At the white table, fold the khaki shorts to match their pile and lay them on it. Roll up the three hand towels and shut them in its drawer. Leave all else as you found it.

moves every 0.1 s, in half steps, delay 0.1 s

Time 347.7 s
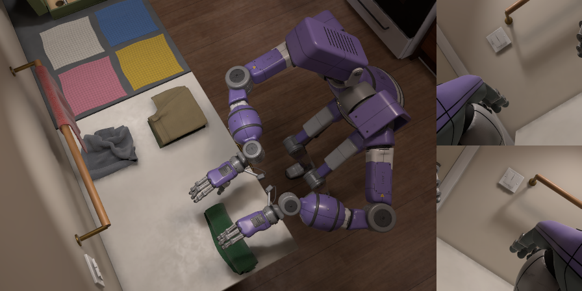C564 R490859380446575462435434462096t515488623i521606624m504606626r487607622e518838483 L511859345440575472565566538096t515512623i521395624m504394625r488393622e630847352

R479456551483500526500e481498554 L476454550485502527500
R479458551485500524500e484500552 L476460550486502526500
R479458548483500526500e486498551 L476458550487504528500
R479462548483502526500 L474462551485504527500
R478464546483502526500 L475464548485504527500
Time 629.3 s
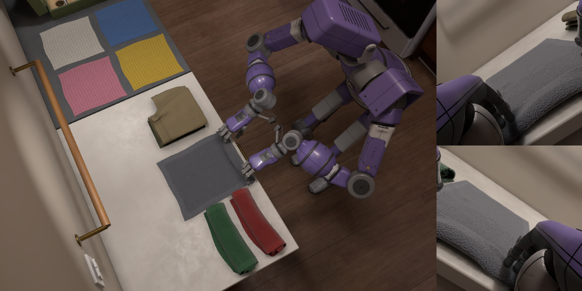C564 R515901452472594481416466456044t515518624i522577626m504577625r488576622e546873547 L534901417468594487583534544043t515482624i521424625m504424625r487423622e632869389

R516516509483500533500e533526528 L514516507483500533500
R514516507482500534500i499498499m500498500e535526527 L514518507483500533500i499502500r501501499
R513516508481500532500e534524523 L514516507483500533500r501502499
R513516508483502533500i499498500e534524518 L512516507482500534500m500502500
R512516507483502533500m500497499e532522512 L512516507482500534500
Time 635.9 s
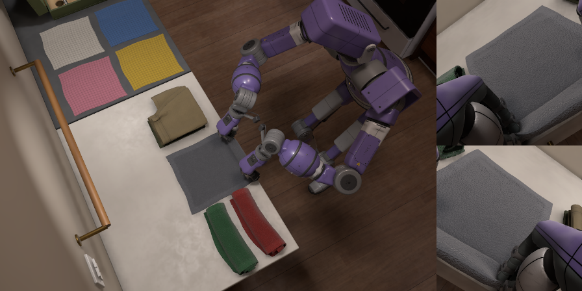C564 R513896451524597508414525455000t513539624i523551625m504554625r488546620e537864530 L532896416520597514586476545000t517461624i522445625m505447625r488452622e611860391

R489502495514500474500 L489504495515500473500
R488502493515500473500 L491504494514500471500
R488504493515500473500 L490504492513500472500
R489502495514500474500 L488502493514500474500
R488502496512500475500 L488504493513500477500
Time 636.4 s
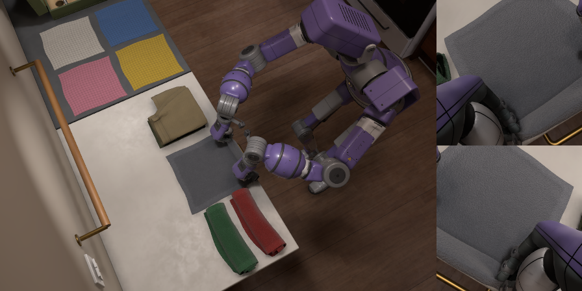C564 R512896450547586521424551460000t513539624i523551625m504554625r488546620e535858518 L530896415544586527576449540000t517461624i522446625m505448625r488452622e600855397

R487502494512500478500 L488504493512500478500
R486504493511500481500e498464461 L486504493508500480500
R484504491509500484500e496460462 L483504492507500486500i498515494
R482504491507500488500e499462462 L483504490507500488500
R482504491504500492500 L483506490505500489500
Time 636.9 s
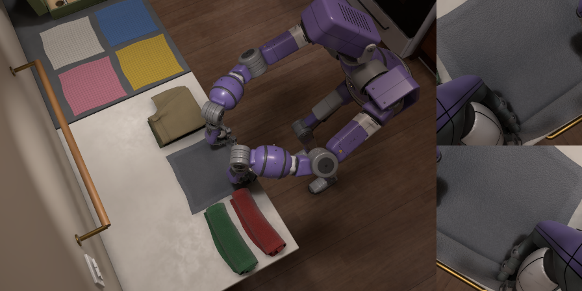C564 R508896448561574528435567465000t513539624i523551625m504554625r488545620e535848507 L527896413557575534566434535000t517461624i523446625m505448625r488452622e590849404

R482502491504500495500 L483504490503500493500r500501500
R486502493 L486504493501500497500
R491502497502500499500 L492504496t501473488
R494502499 L496502498500500500500
Lm500509496
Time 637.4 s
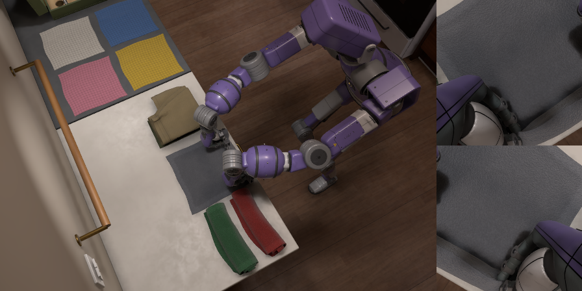C564 R505897447564571529437570467000t513539624i523551625m504554626r488545620e536843500 L524897412560572535564431534000t518461624i523446625m505448625r488453622e585845408

Li496515493
L500500500
Li497516493
hold
R497500499496502508500t504523490i497488494m500494496r499503501 L499500498496500508500t502478490i501513495m500505497r499497500
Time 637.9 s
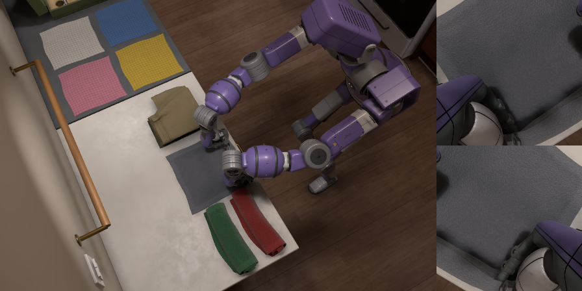C564 R505897447563572529436569466000t513539624i523551625m504554626r488545620e536843500 L523897412559572535564431534000t516461624i519445625m504449625r488453622e585845408

R494500499490502521500t503505497i499503499m500506499r499512502 L496500498487500521500t500496497i502499499m500492500r499489501
R494498499484500530500t502485500i500519500m500517500r499523502 L495500496484500530500t499515500i502484500m500480500r499478502
R496496498482500531500t502479501i499523501m501514500r499525501 L496498498483500533500t498521501i500481500m500484500r500478501
R496496498482500531500t501476501i498522499m500516500r500515500 L496496498483500533500t499523501i500481500m500482500r501486499
R498496497482500531500t500488501i499509500m500508500r500510499 L496494498484500530500t500512500i500492500m500491500r501492498e542518469
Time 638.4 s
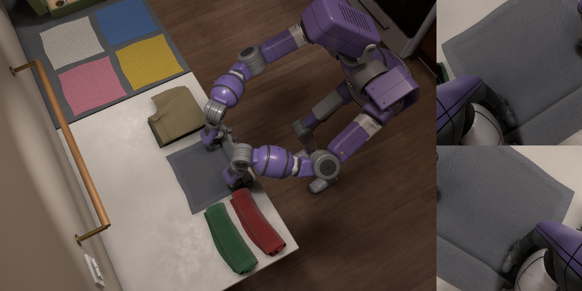C564 R503897446543588518421547459036t515521624i521574626m504571625r487572622e534852515 L522897410539589524579454541036t515479624i521427625m504429625r487429623e596853399

R498496497482500531500t500497500 L496494498484500530500t500503500m500495500r501495499
R496494498483500533500i500498500 L494494499483500533500
R495496496486500529500 L493496497486500529500m500501500
R494498494487500523500 L492498496488500525500
R489500495488500522500 L491500497488500522500
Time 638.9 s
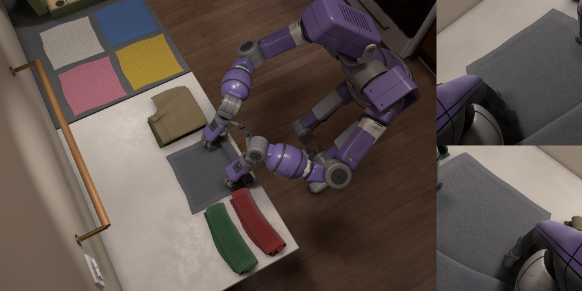C564 R501896444517598505412517455042t515518624i521575625m504575625r487576621e534858525 L519896409514598511587483546043t515482624i521424625m504424625r488424622e605857394

R489500495488500522500e501506523 L489500495488500522500
R492498496489500519500 L492500496490500521500
R492498496489500519500 L492498496490500521500
R491500497488500522500 L491500494488500522500
R491500497488500522500 L489498495488500522500
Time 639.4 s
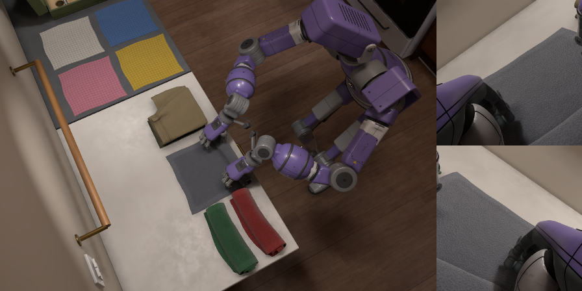C564 R497895443495600493411492454042t515518624i521575625m504575625r487576621e535860531 L515896407491600499588508546043t515482624i521424625m504425625r488424622e611861392

R495500496491500516500 L495500496491500516500t500499500
hold
hold
L498500501
Rt500501500
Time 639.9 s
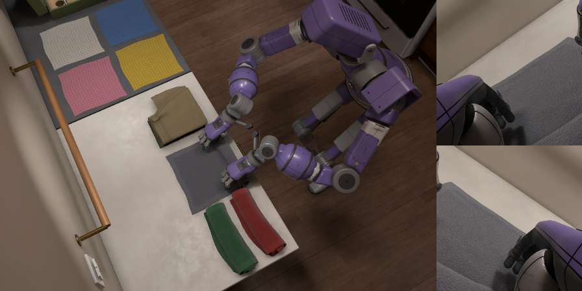C564 R496895442490599490412487455042t515518624i521575625m504575625r487576621e536862532 L515895407486599497588514546042t515482624i521424625m504425625r488424622e613862392

hold
hold
L497500499t500499500
hold
L500500500
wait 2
R500494500499500503500 L501494502499500503500
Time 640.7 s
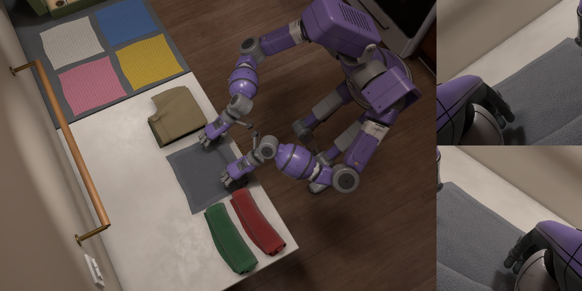C564 R496895442490599490412487455042t515518624i521575625m504575625r487576621e536862532 L515895407486599497588514546042t515481624i521424625m504425625r488424622e613862392

R501488502 L503488501
R502484503499500503500 L503484501499500503500
R504484502498500504500 L504484502498500504500e500490493
R503484501 L504484502t500501500
R503486501 L504486502498500501500
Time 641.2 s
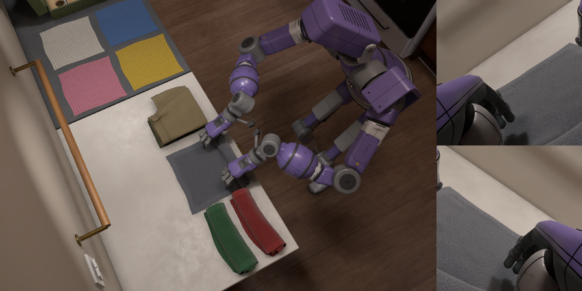C564 R497892442487599489412484455042t515519624i521575625m504575625r487576621e536861533 L515891407484599495587517546042t515481624i521424625m504425625r488424622e614861391

R503490501498500501500
L500498500
hold
hold
R505502504503500498500 L505500504502500499500
R512500507504500495500 L512500507502500496500
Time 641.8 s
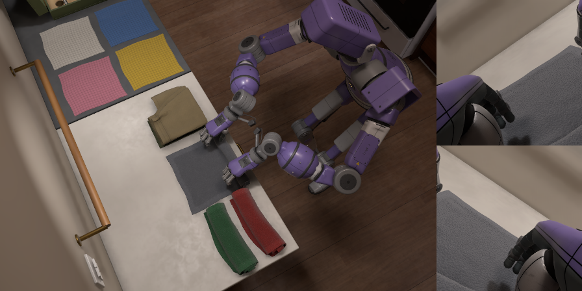C564 R497890443487598489412483455042t515519624i521575625m504575625r487576621e536861533 L516890408483598495587517546042t515482624i521424625m504425625r488424622e614861391

R517500508503500493500 L518500509503500493500
R519500511503500493500 L522500512503500493500
R523500513 L525500512504500495500
R524500515502500496500 L526500514502500496500
R522502512 L523500513
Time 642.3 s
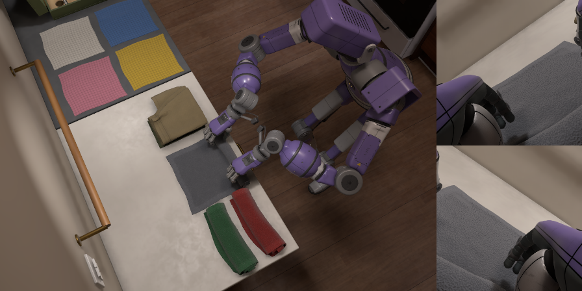C564 R503891446491599491412488455042t515519624i521575625m504575625r487576621e536862535 L521890411488599498588512546042t515482624i521424625m504425625r488424622e616861390

R522502512 L522502512
R524508510499500503500e504504517 L522510512499500503500
R522516512499500506500 L522518512498500504500
R514524507498500504500 L516524509498500504500
R507528503 L508526504
